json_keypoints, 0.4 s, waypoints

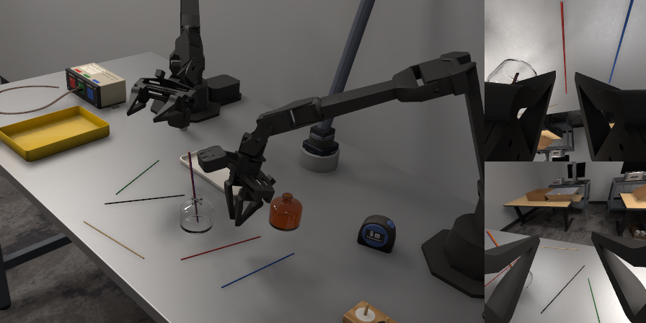R 429 -154 196, 91 34 -24, 34 -94 -4, 66. L 402 114 69, 27 -7 -96, 34 94 3, 24. Camera 1062 784 729, -62 -62 -49, -73 68 6
{"right": {"points": [319.5, -194.8, 224.9, 414.0, -113.6, 198.1, 443.3, -194.0, 194.6]}, "left": {"points": [369.3, 122.1, 184.2, 409.3, 134.9, 69.6, 394.2, 93.4, 68.3]}}

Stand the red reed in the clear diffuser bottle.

{"right": {"points": [319.9, -195.0, 225.4, 414.0, -113.7, 198.2, 443.5, -193.6, 194.7]}, "left": {"points": [380.4, 121.3, 161.8, 410.8, 135.6, 44.5, 399.6, 92.7, 44.7]}}
